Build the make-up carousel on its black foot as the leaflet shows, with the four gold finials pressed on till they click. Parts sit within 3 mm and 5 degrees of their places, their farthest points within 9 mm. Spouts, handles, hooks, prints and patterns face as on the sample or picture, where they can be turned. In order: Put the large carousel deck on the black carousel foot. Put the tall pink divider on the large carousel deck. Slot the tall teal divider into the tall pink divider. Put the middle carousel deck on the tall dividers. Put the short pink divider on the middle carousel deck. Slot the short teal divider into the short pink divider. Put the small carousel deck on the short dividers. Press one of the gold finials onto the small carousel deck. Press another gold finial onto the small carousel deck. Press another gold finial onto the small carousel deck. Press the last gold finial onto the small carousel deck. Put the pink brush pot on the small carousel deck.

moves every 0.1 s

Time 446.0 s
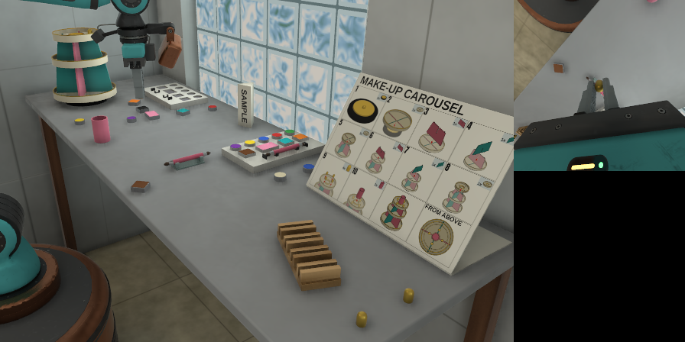C525 R427583533501600499485501599014

R455483568
R455483568
R455483568
R455483568
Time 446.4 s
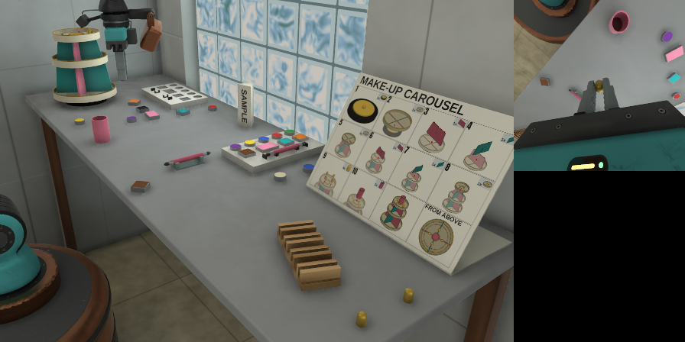C525 R409578559501600499485501599014

R455483569
R454483570
R453483572
R452483572
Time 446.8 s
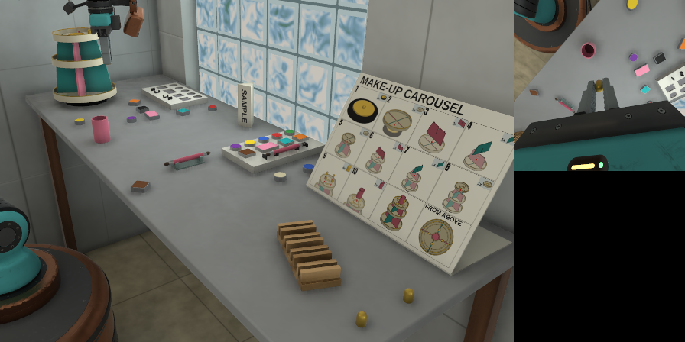C525 R394573582501600499485501599014

R452483572
R452484572
R452484572
R452485573
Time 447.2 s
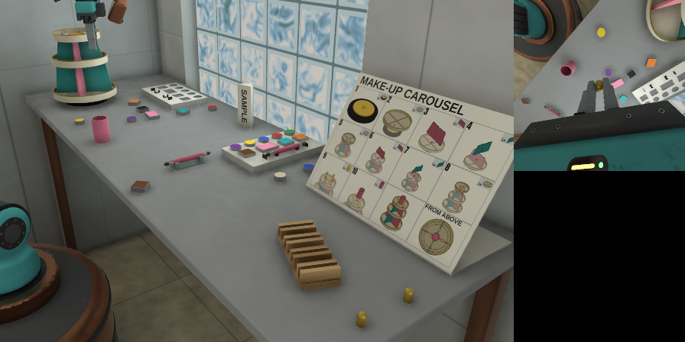C525 R379568602501600499485501599014

R451485572
R451486572
R450487572
R450488572
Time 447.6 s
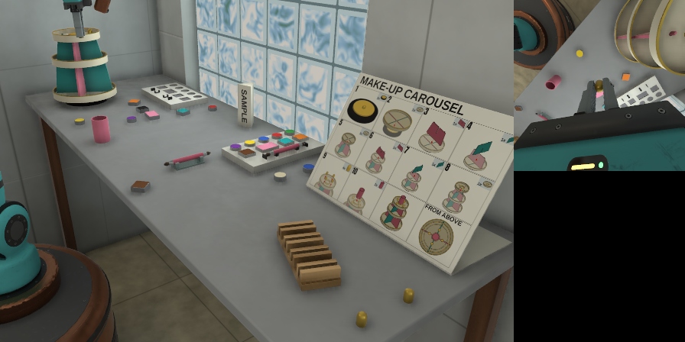C525 R361563629501600499485501599014

R450489572
R450490572
R451492570
R452496567
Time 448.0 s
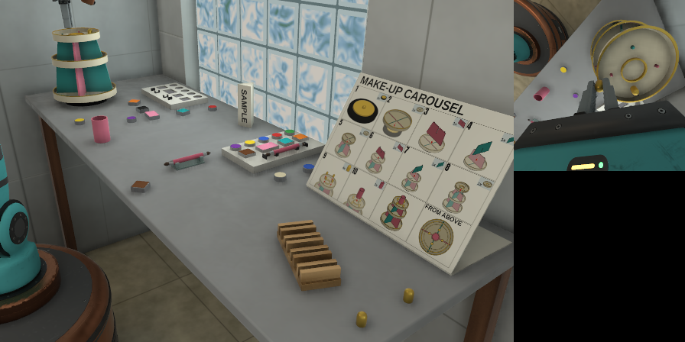C525 R346561650501600499485501599014

R460502555
R471508540
R483508523
hold
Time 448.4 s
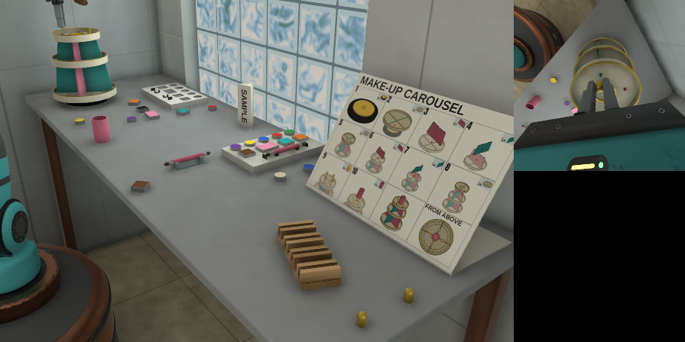C525 R334563666500600499485501599014

R498501503
hold
hold
hold
hold
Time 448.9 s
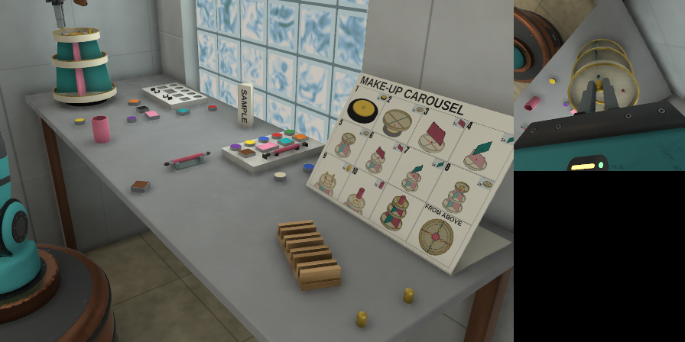C525 R334563666500600500485500599014

R501498498
hold
hold
hold
R500499498
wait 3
R498502498
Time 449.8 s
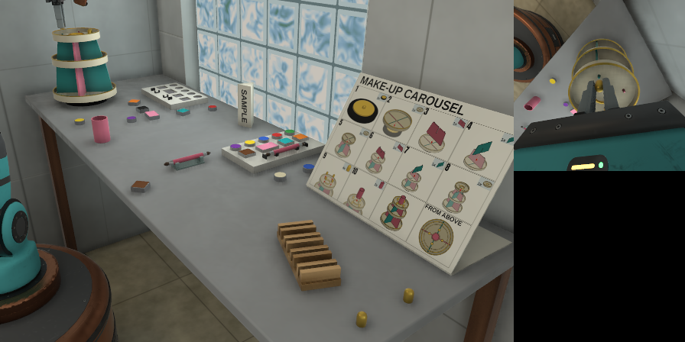C525 R334563666500600500485500599014

R496505498
R496507498
R498506498
R500505498
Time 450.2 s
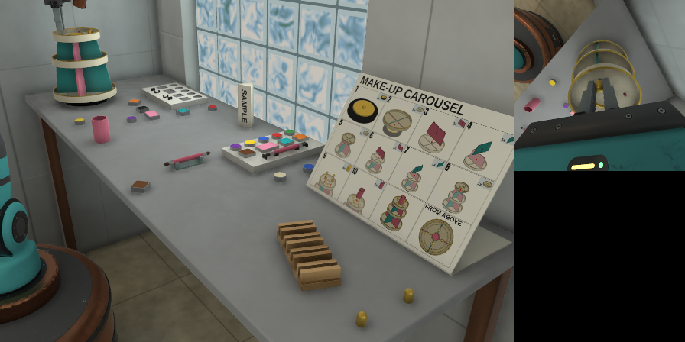C525 R332566666500600500485500599014

R500504498
R500503499
R500504499
R501504499
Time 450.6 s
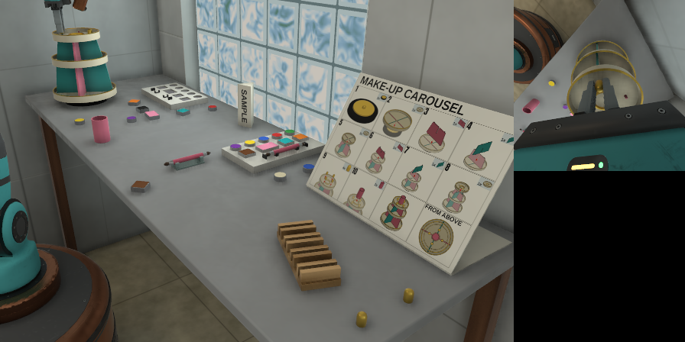C525 R332567666500600500485500599014

R501503498
R500502498
hold
hold
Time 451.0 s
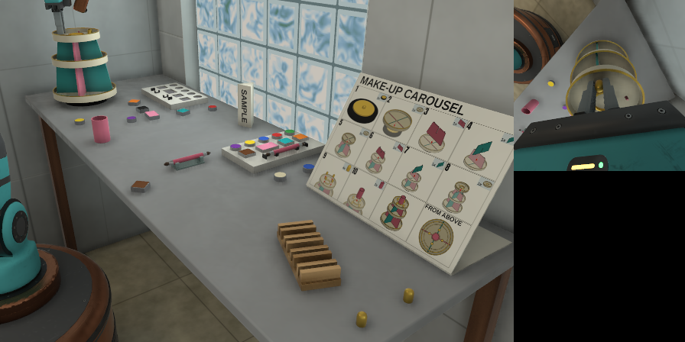C525 R333568666500600500485500599014

hold
R500501499
R500503499
R500505499
R500505498
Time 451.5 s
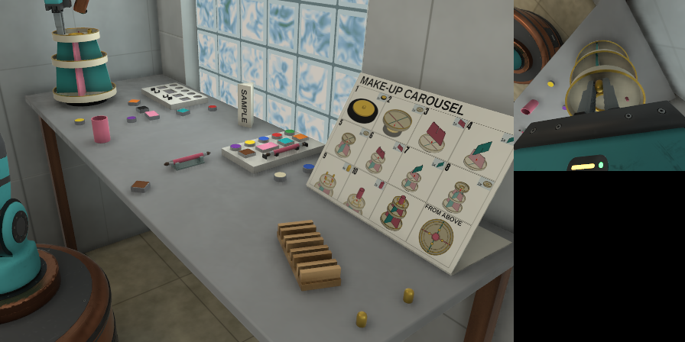C525 R333569666500600500485500599014

R500507498
R500509499
R500512499
R500513499
hold
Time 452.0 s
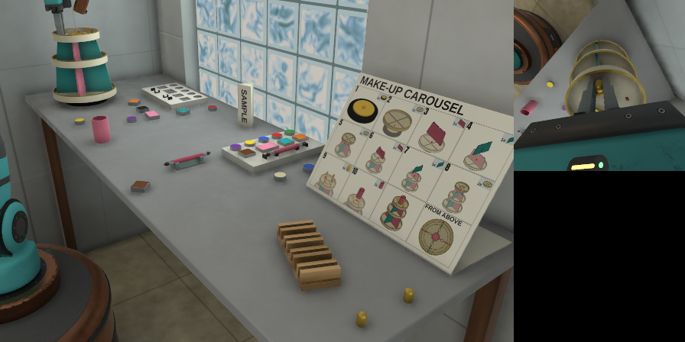C525 R333570665500600501485499599014

hold
hold
R500506499
R500500499499501500510
R500499499499501500508
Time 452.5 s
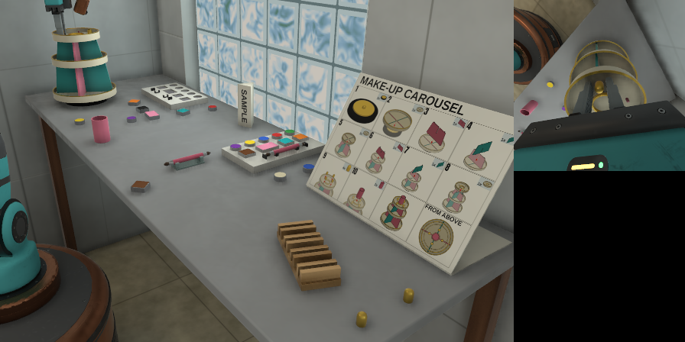C525 R333570666500600500486500599023

R500496498
hold
R500495498
R500488498
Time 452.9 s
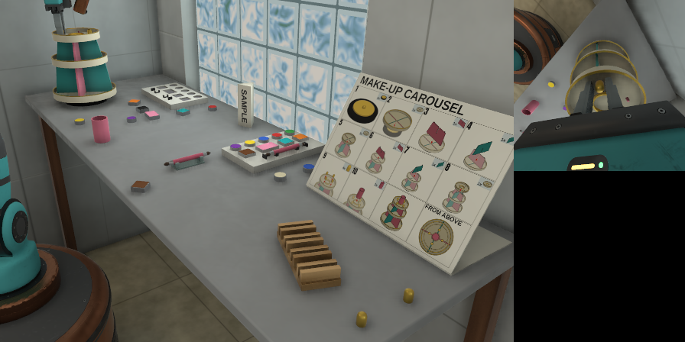C525 R332569666500600500486501599022

R501479496
R507474488500499500500
R515475476500498500500
R527480459500496500500
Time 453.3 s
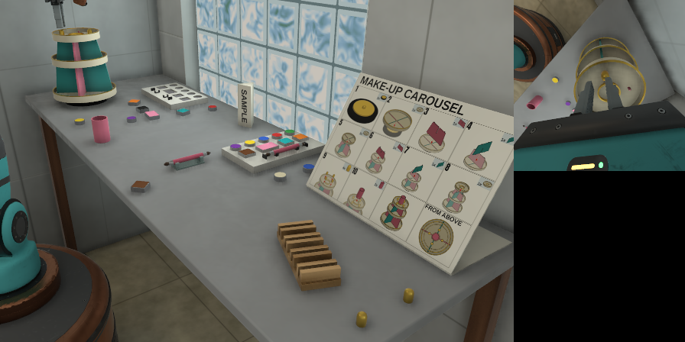C525 R335562661500600500485501599022

R536487444500495500509
R543493434500495500500
R545499430500495500500
R546503429500495500500
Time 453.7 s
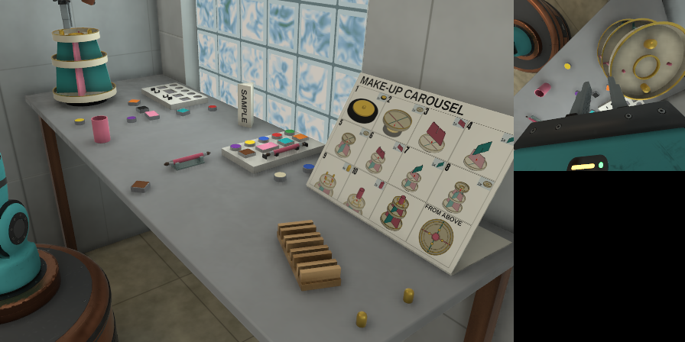C525 R350560640500600500479500598031

R547506429500495500500
R547507429500495500500
R547508430500495499500
R547510430499495499500
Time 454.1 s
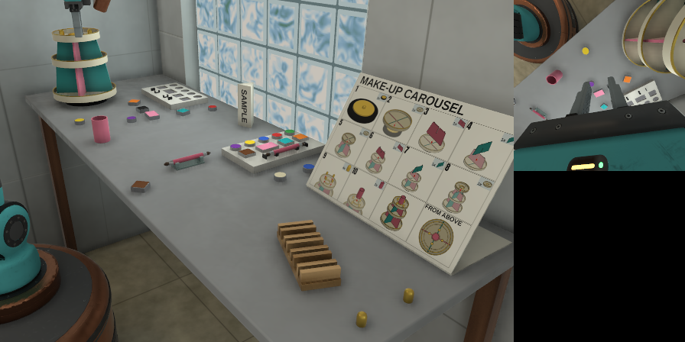C525 R364562620499600500474500597031

R547511430499495499500
R548512430499495499500
R548512431500495499500
R547512431500495499500
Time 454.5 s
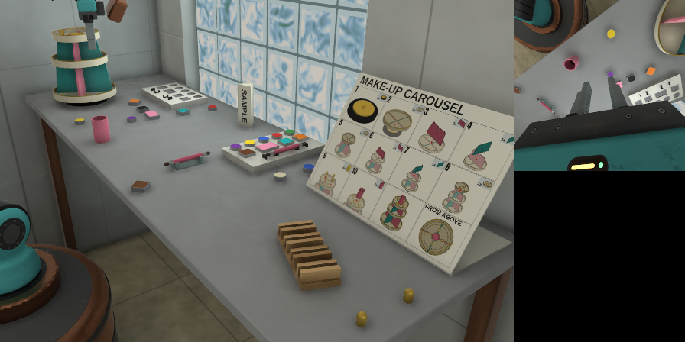C525 R380567597499600500468500595031

R547512431499495499500
R547513431499495499500
R548514431499496499500
R547514432499496499500
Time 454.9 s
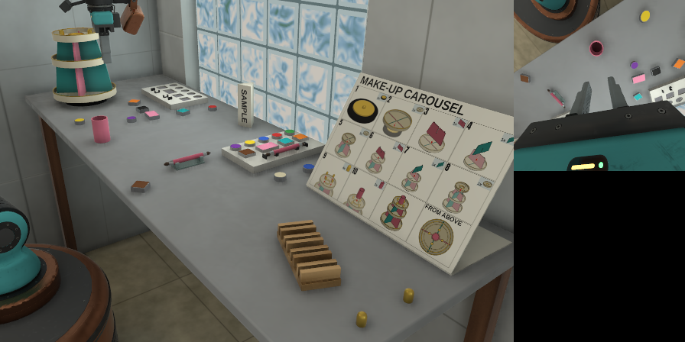C525 R399572571499600500463499593031

R546514433499496499500
R545514434499495499500
R545514434499495499500
R546514433499495499500
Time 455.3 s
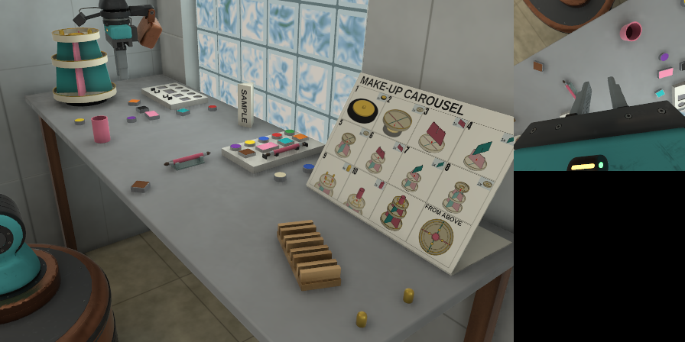C525 R414577549499600500458500591031

R547515432499495499500
R548515431499495499500
R549516431499495499500
R549516430499496499500
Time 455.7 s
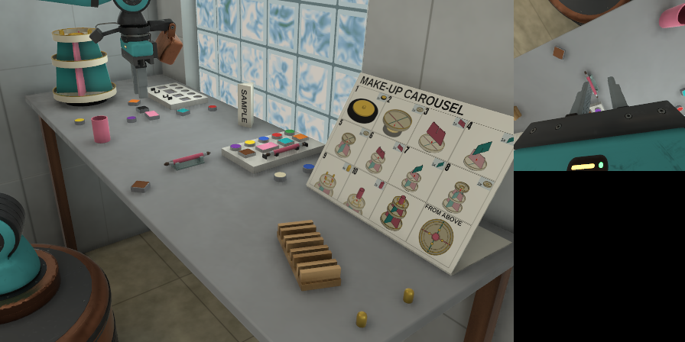C525 R430582527500600500453499588031

R549516430499496499500
R548515430499496499500
R548515431499495499500
R548516431499495500500
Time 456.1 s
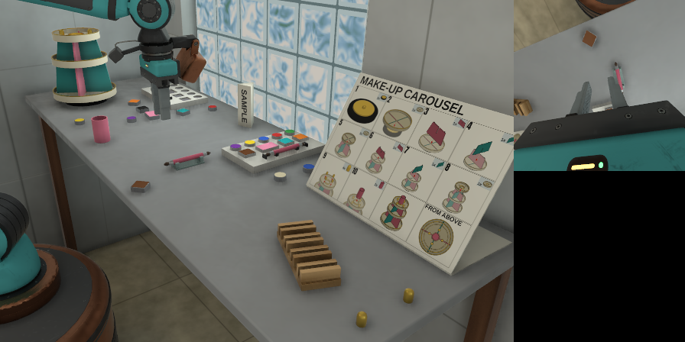C525 R446588504500600501448499586031

R549516431498495500500
R549516431498495500500
R549515431499495499500
R549515431499495499500
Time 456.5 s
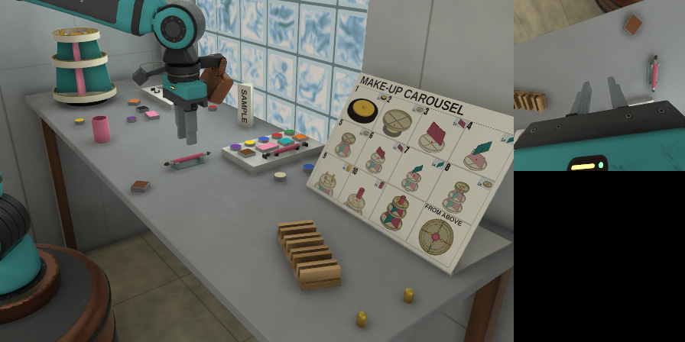C525 R461593485500600500444500583031

R549515431499495499500
R549516431499495500500
R549515431499496500500
R549515431499496500500
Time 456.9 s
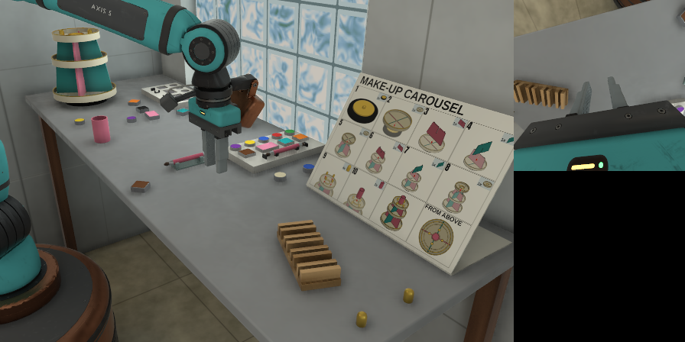C525 R480599459500600500439500579031

R550515432499496499500
R550515432499495499500
R550514432499495499500
R550514432499495500500
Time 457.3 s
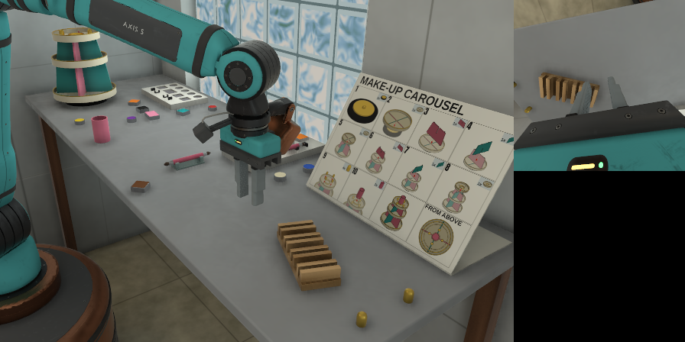C525 R497604437500600500435500576031

R550514432499495500500
R551514433499495500500
R551513433500495499500
R551511433500495499500
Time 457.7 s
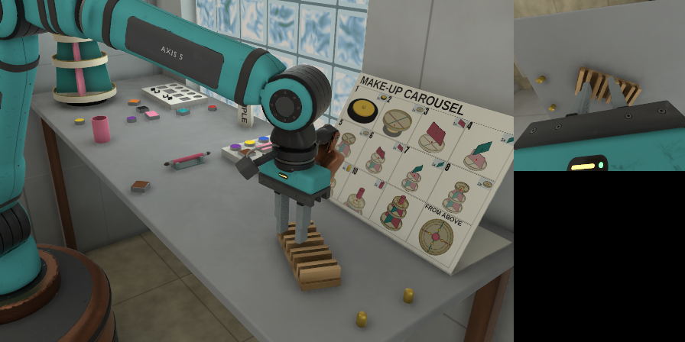C525 R514608414500600500431500572031

R551511434500496499500
R550511436499496500500
R547512441499496500500
R538514453499496500500
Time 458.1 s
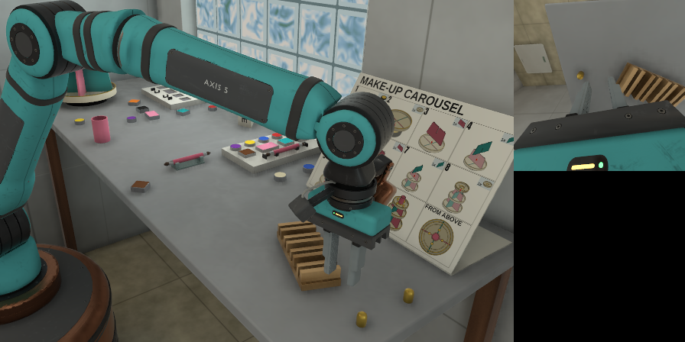C525 R530612396500600500427500569031

R526516466
R514512482
hold
R501501498
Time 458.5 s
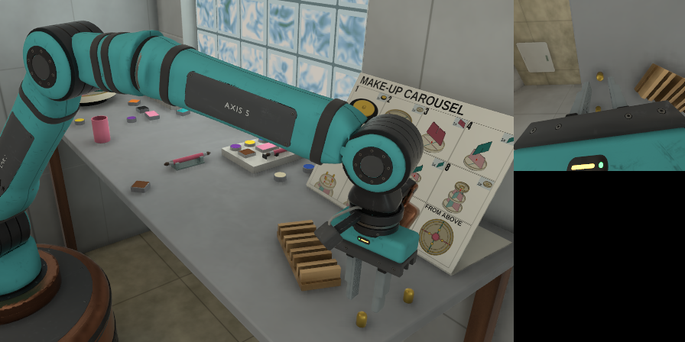C525 R537616387500600499426500567031

hold
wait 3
R498498501
R497498501
hold
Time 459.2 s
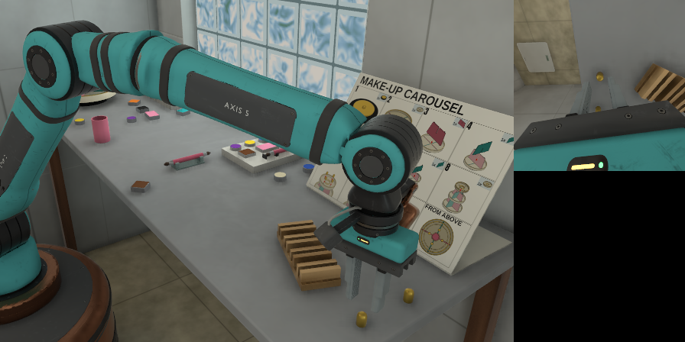C525 R537617387500600499426501567031

R498499500
hold
hold
hold
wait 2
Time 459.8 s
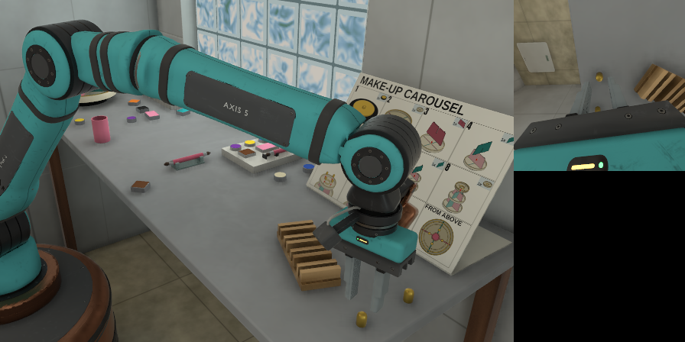C525 R537617387500600499426501567031

R499504500500499499500
R499511500501499499500
R499517500
R499519499
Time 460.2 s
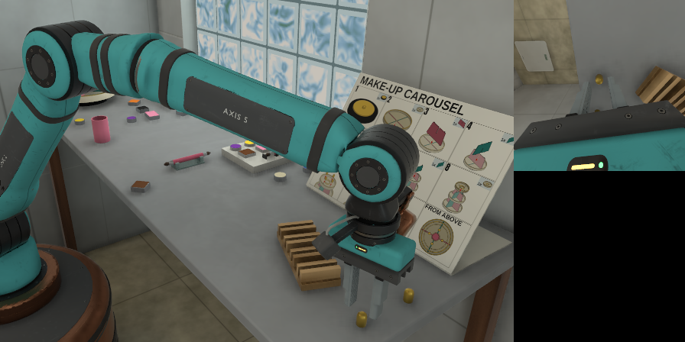C525 R537621387501600500425501567031

R499518500
R499515500
R499509500500500500500
hold
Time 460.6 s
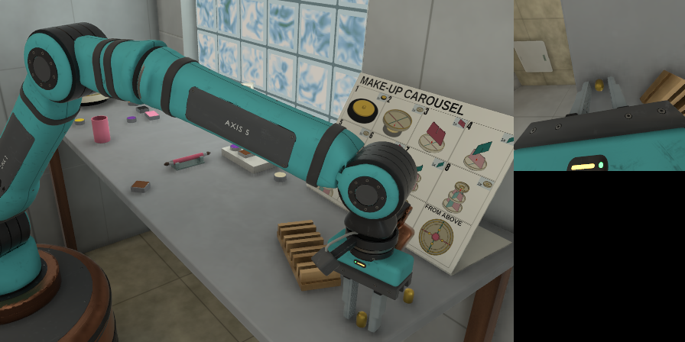C525 R537626387501600500425501567031

hold
R499499500500500500469
hold
hold
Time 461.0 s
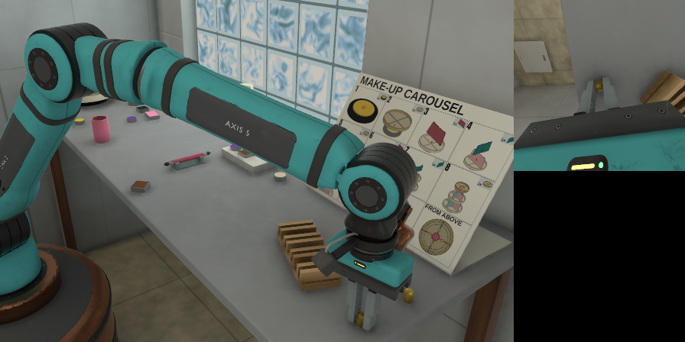C525 R537626387500600500425500567014

hold
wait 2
R499488500
R498477501
R494467506
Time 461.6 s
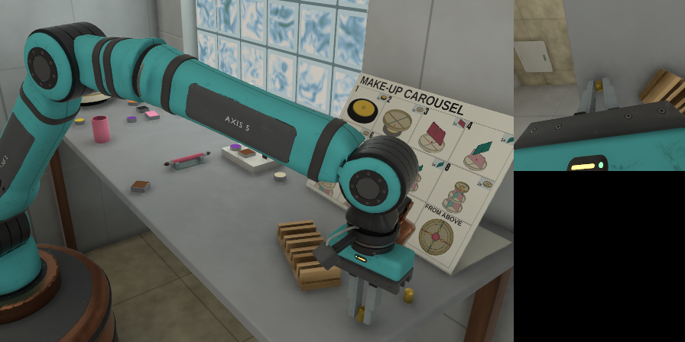C525 R537622387500600500425500567014

R488464515500499500500
R477469532500497500500
R466474548500495500500
R457478561500494500500
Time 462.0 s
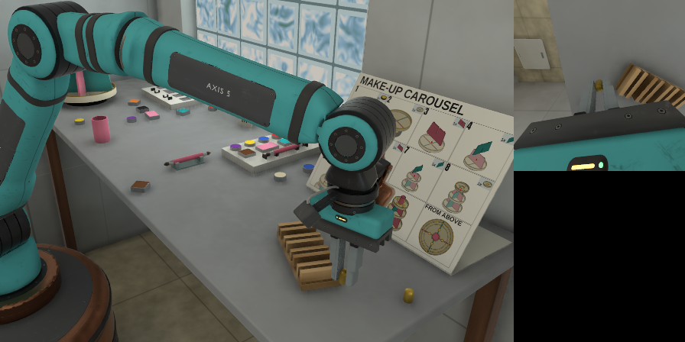C525 R529612398501600500423501564014

R453482566500494500500
R452484568501494500500
R452485569501494500500
R452485569501494500500
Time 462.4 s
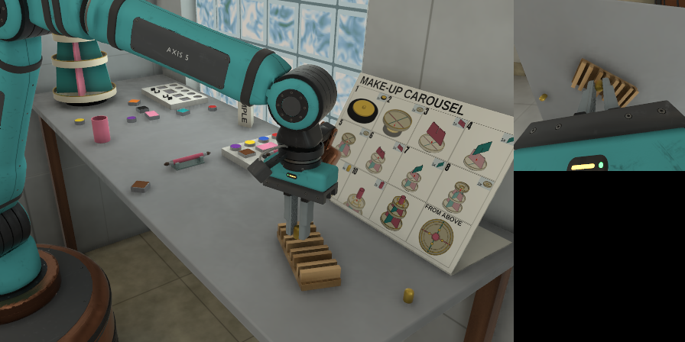C525 R515608418501600499419501559014

R451485569501493500500
R451485568501493500500
R451484568501494500500
R452484568500494501500
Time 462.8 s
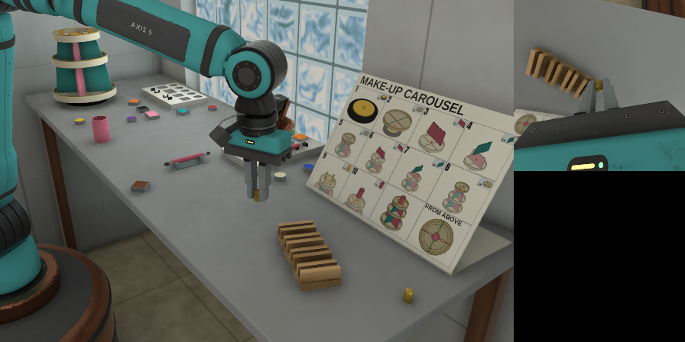C525 R496603444501600500414501552014

R452484569500494501500
R452485569501494501500
R452485569501494500500
R452485568501494500500
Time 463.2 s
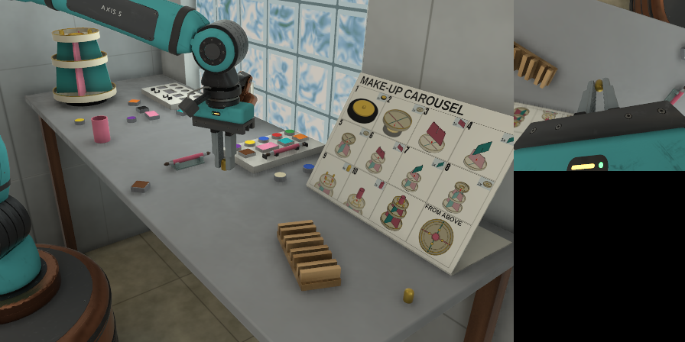C525 R482599464500600499411501546014

R452484569501493500500
R452484569501493500500
R452484569501493500500
R452485569501494500500
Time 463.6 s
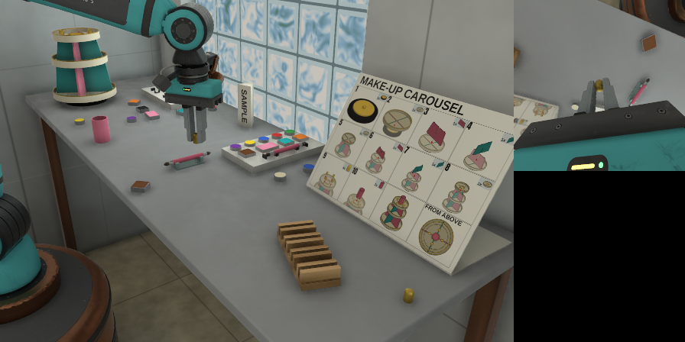C525 R464593490501600499408501538014

R452484569501494501500
R452484569501494501500
R452484569501494500500
R452484569501494500500
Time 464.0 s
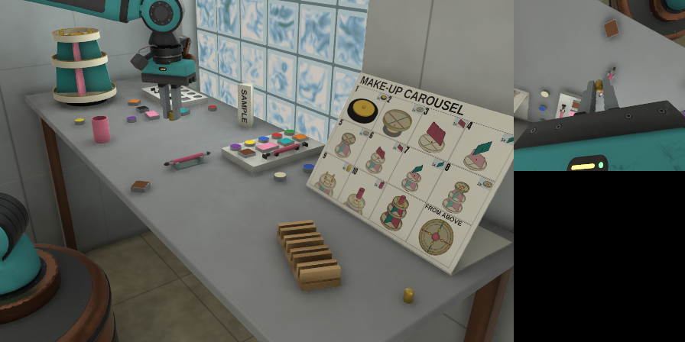C525 R449589511501600499405501532014

R452484569501494500500
R452484569501494501500
R452485569501494501500
R452485569501494501500
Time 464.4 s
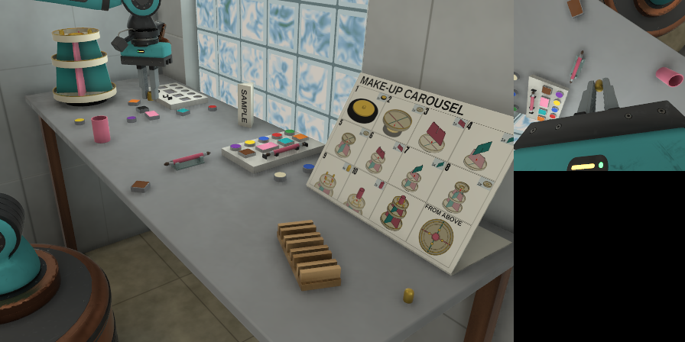C525 R431584536501600499403501525014

R453484569501493500500
R453484569501493500500
R453484570502493500500
R452484570502494501500
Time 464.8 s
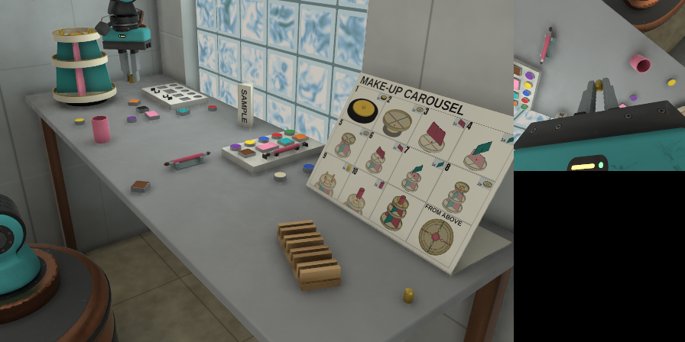C525 R415579559501600499401501517014

R452484570501494501500
R452484570501494501500
R453484570501494501500
R453484570501494501500
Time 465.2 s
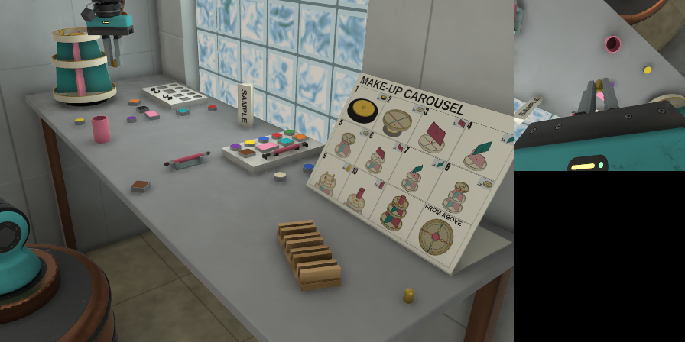C525 R398575582501600499400501510014

R452484570501494501500
R452485570501494501500
R452485570501494501500
R452484570501494501500
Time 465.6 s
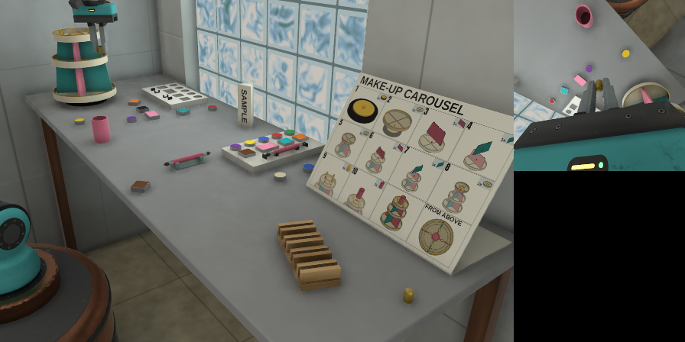C525 R382570605501600500400501503014

R452484571501493501500
R452484571501493501500
R452485571501494501500
R452485570500494501500
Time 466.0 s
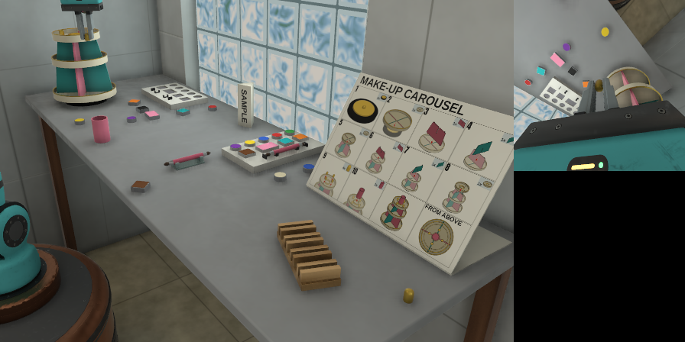C525 R366565629501600500400501495014

R452485570500494500500
R454487568500494500500
R457490564501494500500
R466497550
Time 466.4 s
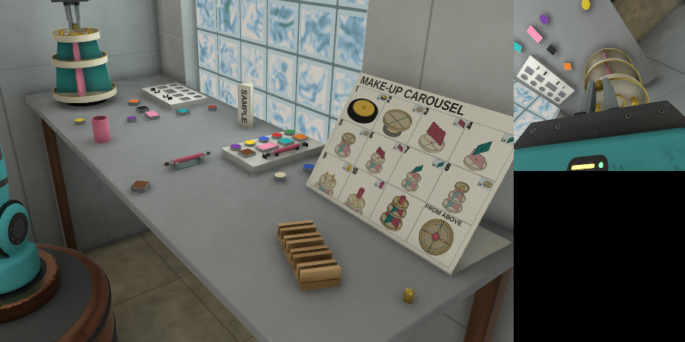C525 R350561650501600500401501488014

R476503535501497501500
R487505519
hold
hold
